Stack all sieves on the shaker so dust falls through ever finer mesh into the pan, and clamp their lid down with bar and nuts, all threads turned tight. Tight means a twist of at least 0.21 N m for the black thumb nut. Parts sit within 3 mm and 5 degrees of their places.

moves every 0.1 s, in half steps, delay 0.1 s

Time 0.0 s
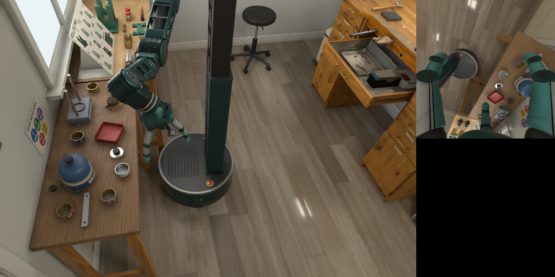C551 R466682396500600500400500491148t500416653i573542653m427542653e456642458

hold
B500500502
B500500507
B500500514
B500500521
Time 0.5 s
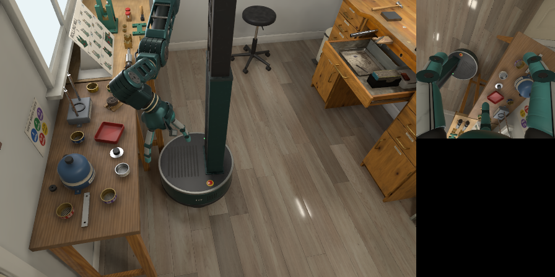C551 R467682396500600500401500489148t500416653i573542653m427542653e457642457

R503500499 B500500528
B500500535
B500500541
R502500501 B500500547
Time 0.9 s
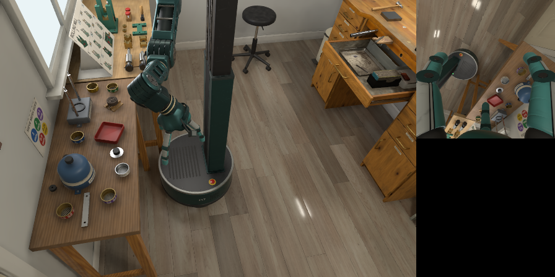C551 R481682394500600500402500480148t500416653i573542653m427542653e464641455

B500500552
B500500558
B500500562
B500500567
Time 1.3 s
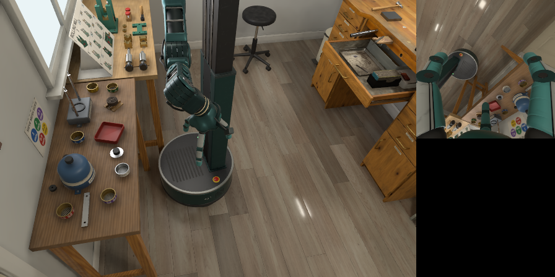C551 R505682396500600500407500464148t500416653i573542653m427542653e477642453

B500500571
R501500501 B500500574
B500500577
R501498502 B500500580
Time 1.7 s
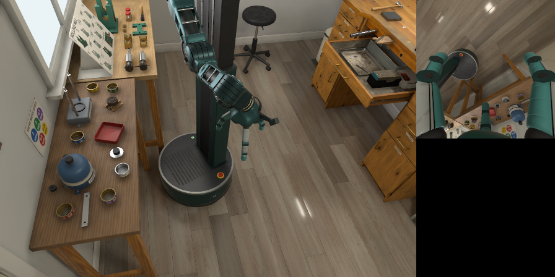C551 R536682403500600500416500445148t500416653i573542653m427542653e496642453

B500500583
B500500583
R500500500 B500500584
B500500584
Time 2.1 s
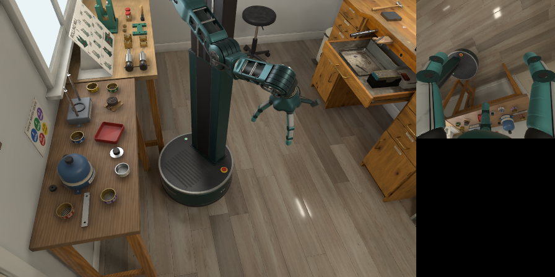C551 R573682422500600500435500424148t500416653i573542653m427542653e522641460

B500500584
B500500583
B500500582
B500500579
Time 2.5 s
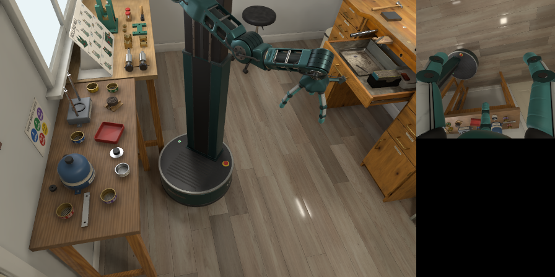C551 R599682448500600500457500410148t500416653i573542653m427542653e541641471

B500500576
B500500573
B500500569
B500500565
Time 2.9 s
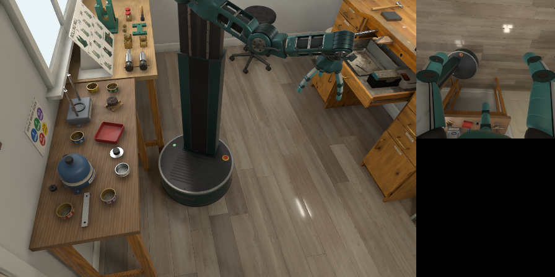C551 R617682475500600500478500403148t500416653i573542653m427542653e555641485

B500500560
B500500554
B500500549
R499500497 B500500544
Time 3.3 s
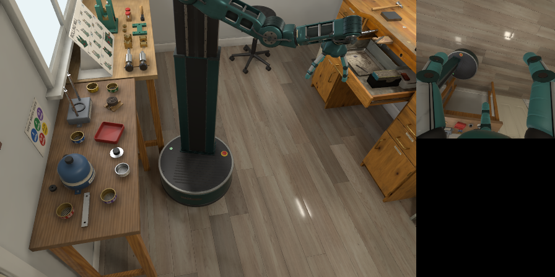C551 R626682498500600500495500400148t500416653i573542653m427542653e563641498

B500500538
B500500531
B500500524
R498498499 B500500517
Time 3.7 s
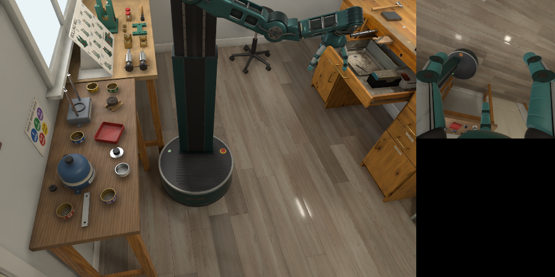C551 R629682511500600500504500400148t500416653i573542653m427542653e566641504

R497498497 B500500510
B501500504
B507500500
B518500499
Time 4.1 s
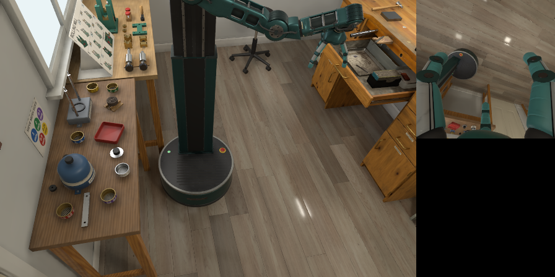C551 R629682514500600500506500400148t500416653i573542653m427542653e568642507

B530500499
R501502489 B541500499
B550500499
B557500499
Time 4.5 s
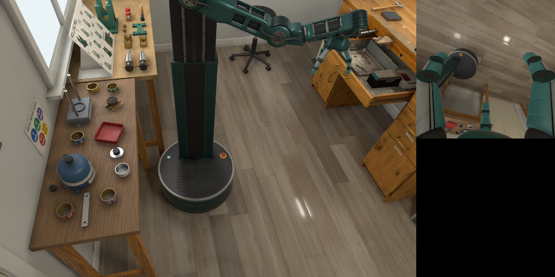C551 R630682497500600500506500400148t500416653i573542653m427542653e569642489

B562500499
B565500499
B564500499
B562500499
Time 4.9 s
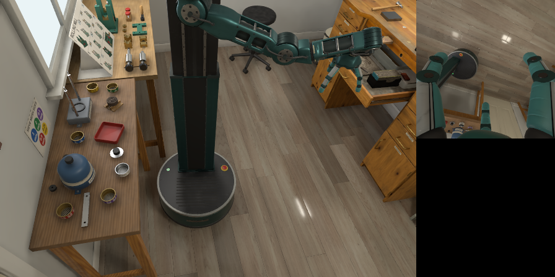C551 R632682468500600500506500400148t500416653i573542653m427542653e570642461

B557500499
B551500499
B542500499
B532500499
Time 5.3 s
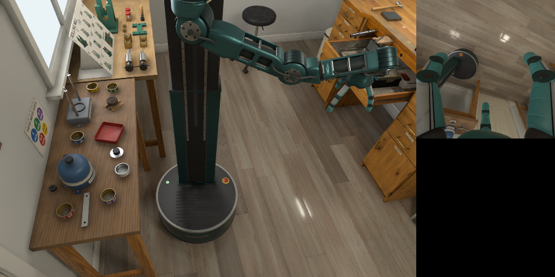C551 R633682446500600500506500400148t500416653i573542653m427542653e571642443

B519500500
B508500500
B501500497
B499500490
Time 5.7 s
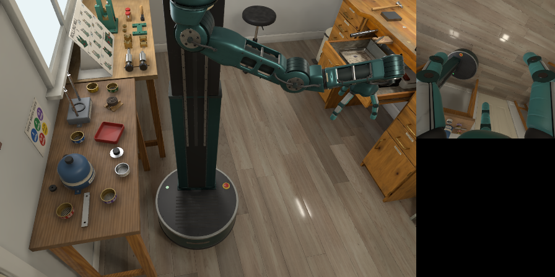C551 R634682439500600500505500400148t500416653i573542653m427542653e571642433

B499500482
B500500475
B500500469
R499500493 B500500462
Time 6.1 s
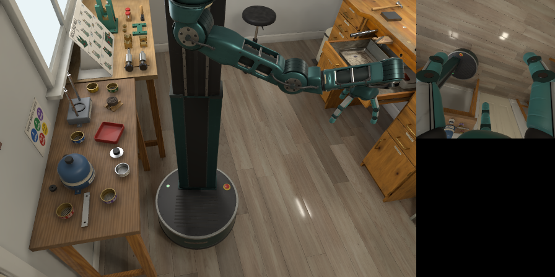C551 R632682432500600500500500400148t500416653i573542653m427542653e570642429

B500500455
B500500449
B500500445
B500500440
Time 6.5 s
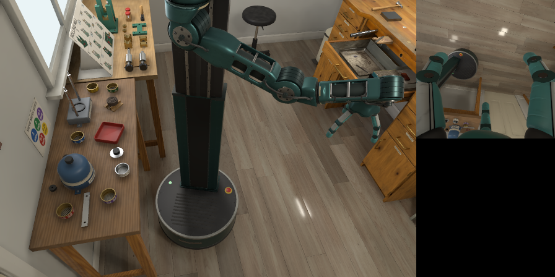C551 R625682412500600500485500401148t500416653i573542653m427542653e564642419

B500500434
R498500498 B500500429
B500500427
B500500424
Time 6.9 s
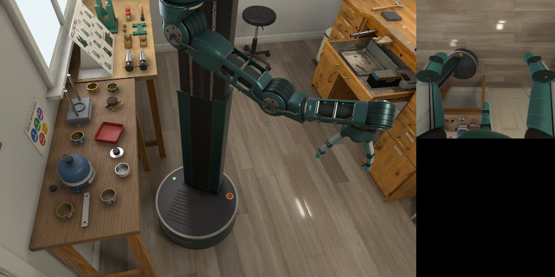C551 R609682382500600500463500407148t500416653i573542653m427542653e550642402

B500500421
B500500419
R500500498 B500500417
B500500416
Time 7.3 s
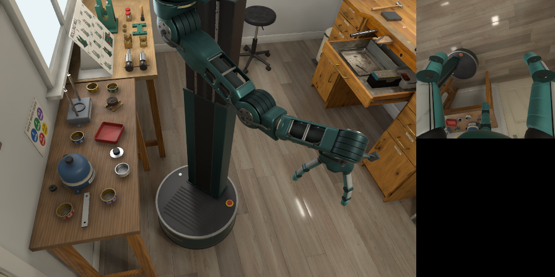C551 R588682359500600500444500417148t500416653i573542653m427542653e537642392

B500500416
B500500417
R499498503 B500500417
B500500419
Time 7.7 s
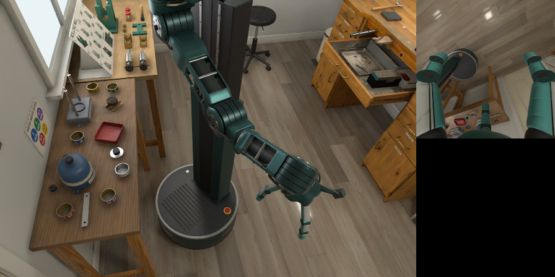C551 R558682338500600500425500434148t500416653i573542653m427542653e517641383

B500500422
B500500426
B500500429
B500500432
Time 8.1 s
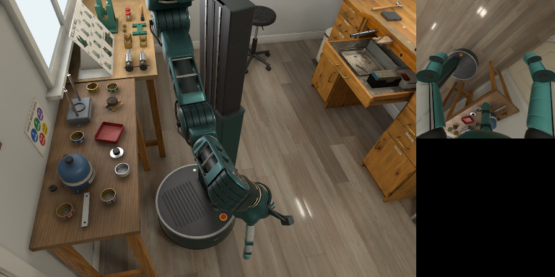C551 R522682325500600500410500456148t500416653i573542653m427542653e492641379

R501500502 B500500436
B500500442
B500500448
B500500454
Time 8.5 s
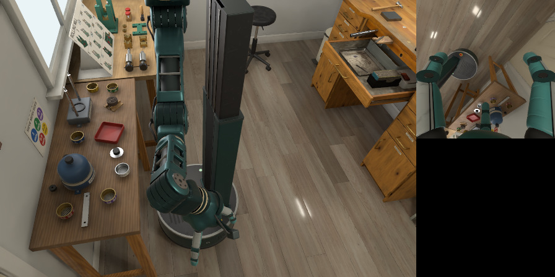C551 R496682322500600500404500473148t500416653i573542653m427542653e476642380

B500500460
R503500500 B500500466
B500500473
B500500480
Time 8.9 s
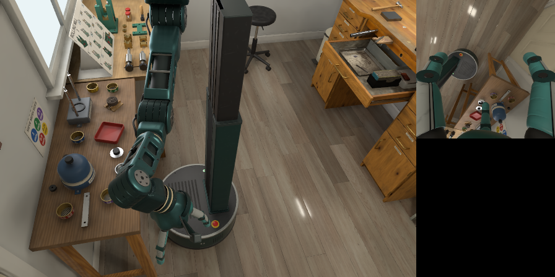C551 R481682322500600500401500483148t500416653i573542653m427542653e467641383

B500500487
R502500501
hold
hold
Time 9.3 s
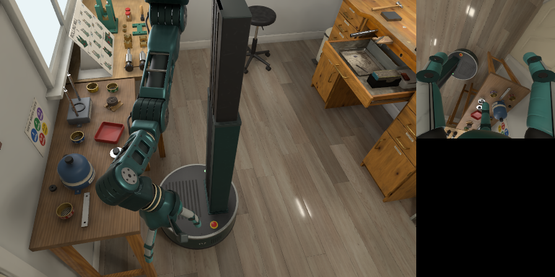C551 R478682322500600500401500486148t500416653i573542653m427542653e465642383

hold
hold
R500498500
hold
hold
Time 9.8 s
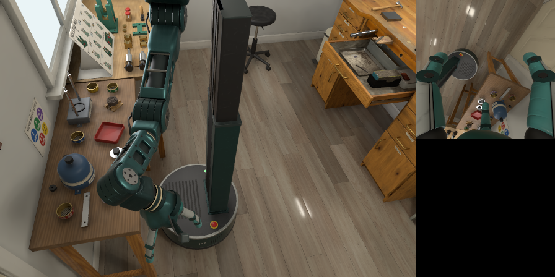C551 R478682322500600500401500485148t500416653i573542653m427542653e465641383

hold
E494500
E473501
E441501
E411502
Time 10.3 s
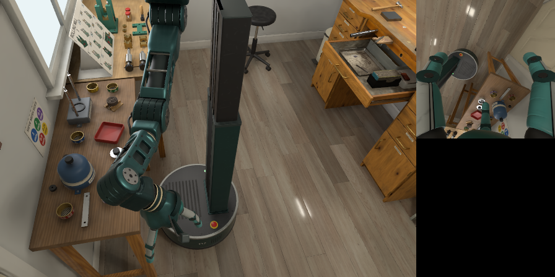C551 R478682322500600500401500485148t500416653i573542653m427542653e465641383

E395502
E399502
E423502
hold
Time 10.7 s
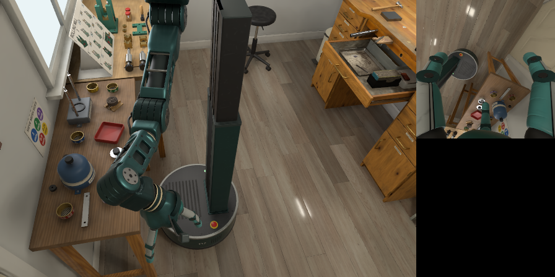C551 R478682322500600500401500485148t500416653i573542653m427542653e465641383

hold
hold
hold
hold
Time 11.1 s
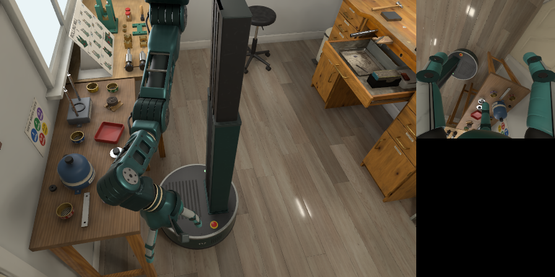C551 R478682322500600500401500485148t500416653i573542653m427542653e465641383

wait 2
R494508504500506500500t500505500i496498500m504498500
R488518509500512500500t500510500i491495500m509495500
R479530519500520500500t500511500i490494500m510494500
R471540528500528500500t500509500i491495500m509495500
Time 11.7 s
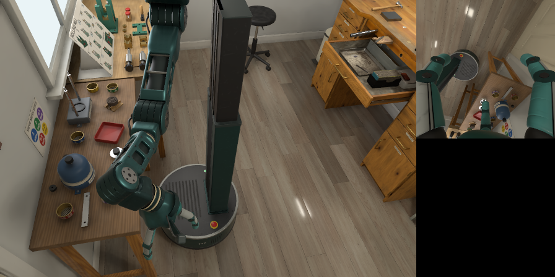C551 R476685323500600500400500491137t500423653i566538653m434538653e465645384

R466546536500532498500t500507500i491495500m509495500
R462548542500534498500t500505500i491495500m509495500
R459548552500536500500t500505500i491495500m509495500
R457548558500536500500t500506500i491495500m509495500
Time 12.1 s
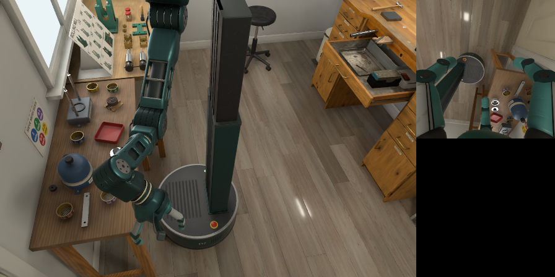C551 R467696333501600500402501520111t500433653i554531653m446531653e460665397

R453546563500536500500t500508500i490494500m510495500
R452544567502534500500t500508500i490494500m510494500
R452544571502534500500t500508500i496498500m504498500
R450546571502536500500t500508500i496498500m504498500
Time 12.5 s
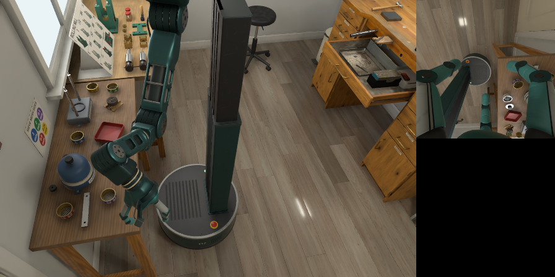C551 R457706348501600500411501545089t500442653i544525653m456525653e457679412

R450544571500536502500t500508500i497498500m503498500
R450544573500534502500t500503500i499500500m501500500
R452544573502534500500t500504499i490494498m510494498
R452544573502536500500t500502500i499499500m501499500
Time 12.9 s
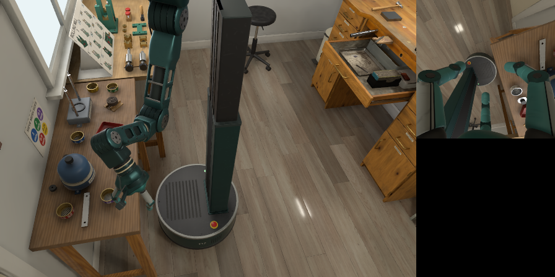C551 R447715361501600499424501565082t500449653i542524653m458524653e456687425

R450544573500536502500t500504499i496498499m504498499
R450544573500534502500t500502500i504502500m496502500
R450546573502534500500
R450546573502534500500
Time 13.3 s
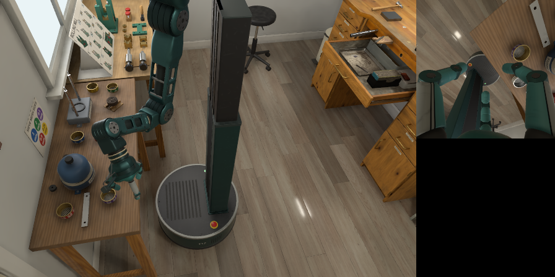C551 R436724377501600499444501583075t500452652i539523652m461523652e458694441

R450544573500534502500
R450544573500536502500
R450542573502536502500
R450542573502534502500
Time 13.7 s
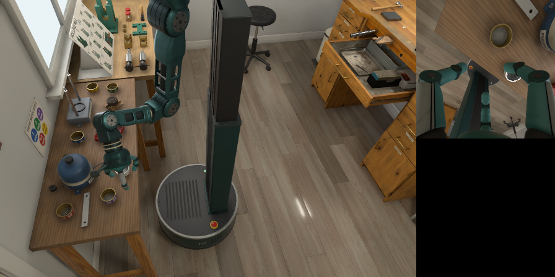C551 R424735395501600500472501596078t500452652i541524652m459524652e464697456

R452542569500534502500
R455540564500532502500
R465532552502524502500
R476522535502518500500
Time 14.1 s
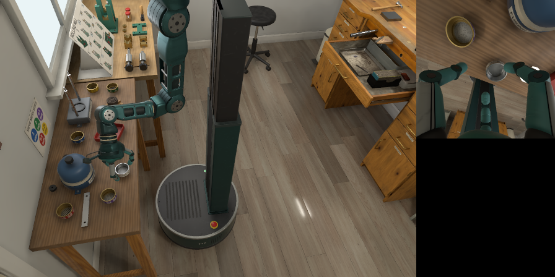C551 R414744409500600500494500600078t500452652i541524652m459524652e468698461

R485512521500510500500
R493508510500504502500
R498504504502502502500
hold
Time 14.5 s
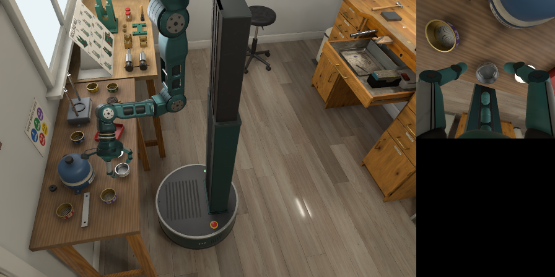C551 R412746412500600500499500600078t500452652i541524652m459524652e469698462

hold
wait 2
R506508504t500505500i496498500m504498500
R511518509
R515532513t500505500
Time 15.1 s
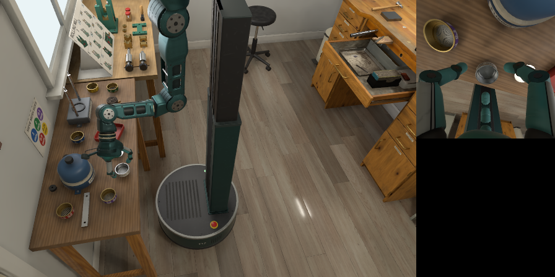C551 R413747413500600500499500600075t500455652i540523652m460523652e470698463

R515542511i496498500m504498500
R508540508t500507499i491495499m509495499
R502530502t500502500i499499500m501499500
R500518500t500499500
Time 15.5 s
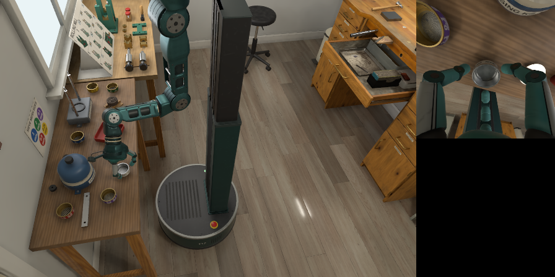C551 R415755415500600500499500600061t500461652i533519652m467519652e473698464

R500508500i504502501
Rm498501501
R500502500
hold
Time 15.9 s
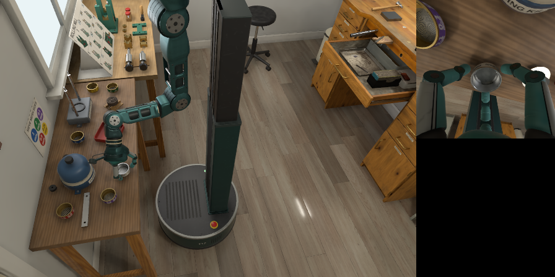C551 R415757415500600500499500600066t500459652i536521652m464521652e473698464

R500500500
Rt500502500i498499500m503498500
Rt500504500i496497500m505497500
Rt500504500
Rt500504500i496497500m505497500
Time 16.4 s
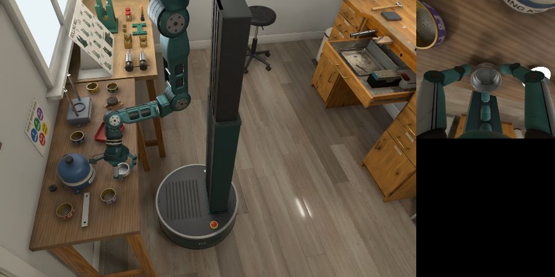C551 R415757415500600500499500600061t500461652i534520653m467519653e473698464

Rt500504500i496497500m505497500
Rt500504500i496497500m505497500
Rt500504501i500500499m500500499
Rt500502499i495497498m505497498
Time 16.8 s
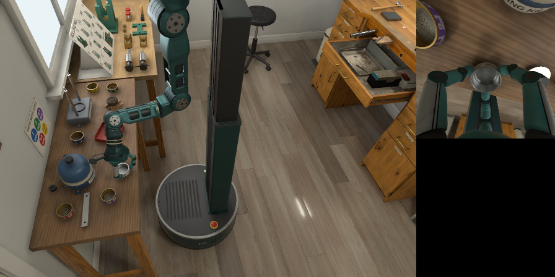C551 R415757415500600500499500600055t500465653i532518653m470518653e473698464

Rt500507498i489493497m512493496
Rt500512495i482490494m518490493
R500496500t500513496i482490494m518490493
R500484500
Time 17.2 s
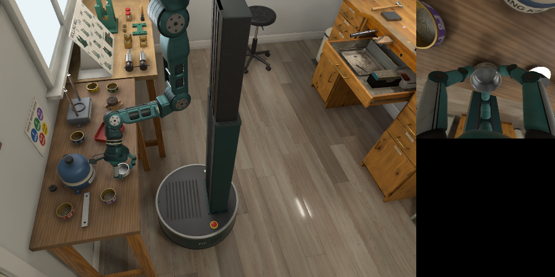C551 R415757415500600500499500600052t500466652i530518652m471517652e473698464

R498470502
R493462512
R481462525500504500500
R466468546500506500500
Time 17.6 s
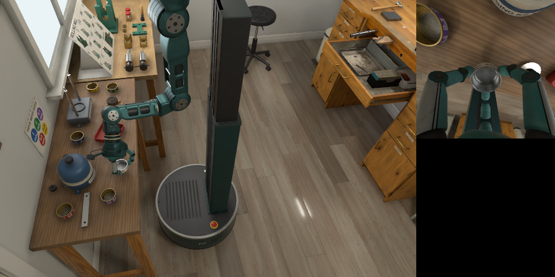C551 R414750417500600500500500600052t500466652i530518652m471517652e473698464

R451472565500508500500
R444474573500510500500
R440474579500510500500
R438474581502510500500
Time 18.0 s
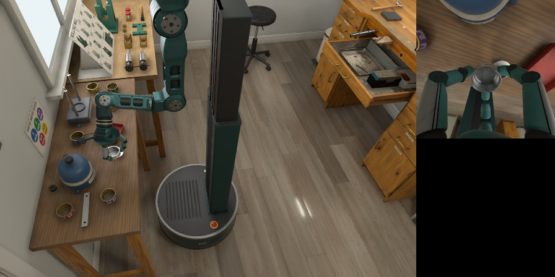C551 R403744431500600499507501600052t500466652i530518652m471517652e469698463

R438476581502512500500
R440478579502512500500
R438478581502510500500
R438478581502510500500
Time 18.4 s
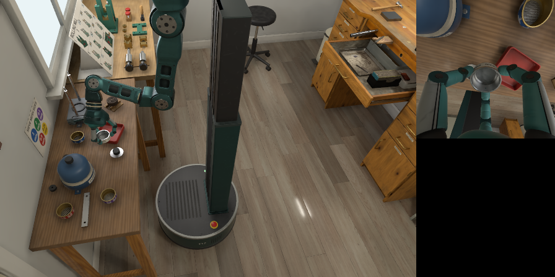C551 R390739449500600500515501599052t500466652i530518652m471517652e459697464

R438478579502510500500
R442480577500510500500
R448482571500510500500
R461484552502508500500
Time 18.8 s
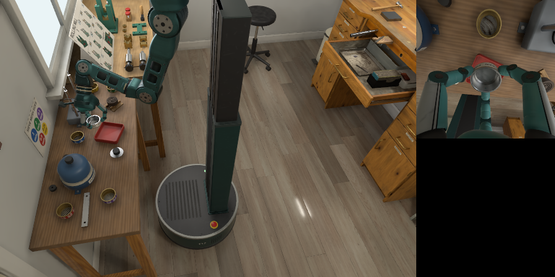C551 R377735466500600499523501597052t500466652i530518652m471517652e445694469

R474488533
R487494517
hold
hold
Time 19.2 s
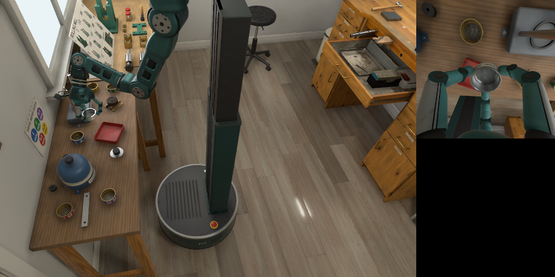C551 R372733472500600500525500597052t500466652i530518652m471517652e438691473

hold
hold
R500500500500502500500
R500510500e500510500
R500526500e500528500
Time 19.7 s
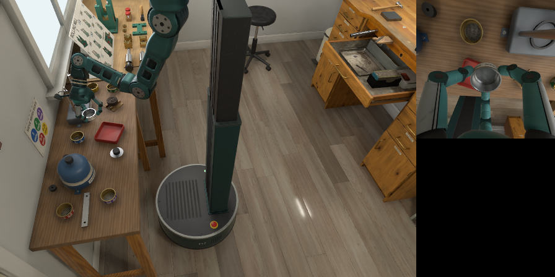C551 R372733472500600500525500597052t500466652i530518652m471517652e438691473

R502538500e500540500
R500542500e500542500
R500536500e498540500
R500522500e498526500
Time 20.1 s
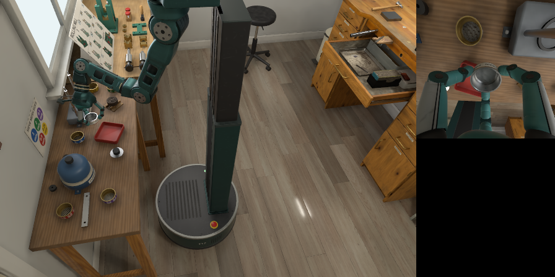C551 R372742472500600500526500597052t500466652i530518652m471517652e438700473

hold
hold
hold
hold
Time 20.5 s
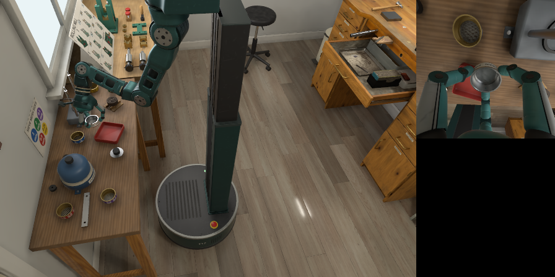C551 R372744472500600500526500597052t500466652i530518652m471517652e438702473

R496488508500502502500
R493472518498504506500
R488452533499506510500m517491494
R484436545497508512500
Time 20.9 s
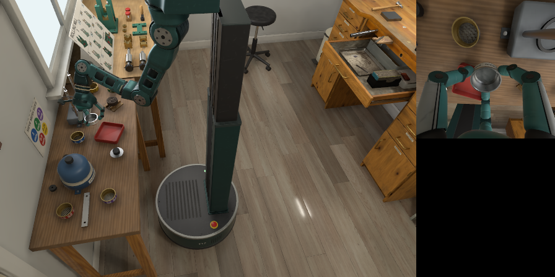C551 R371740475497600499528501596052t500466652i530518652m471517652e437701474

R481426555497512514500
R479426563495514514500
R476426567495512514500
R474430568495512514500
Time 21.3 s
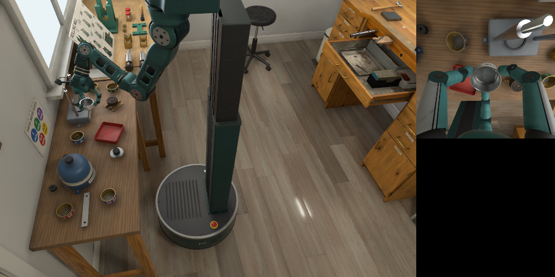C551 R366726486487599497535507593052t500466652i530518652m471517652e434699480

R471430564495512514500
R469430558497510512500
R462434540499504510500
R451442519498500508500
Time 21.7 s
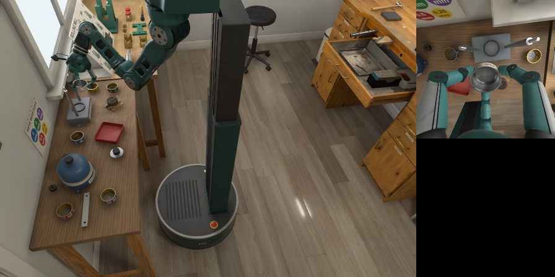C551 R360710499477597495541515590052t500466652i530517652m471517652e428692490

R436454499
R427466488500498504500
R437478485502498504500
R453486488502498504500
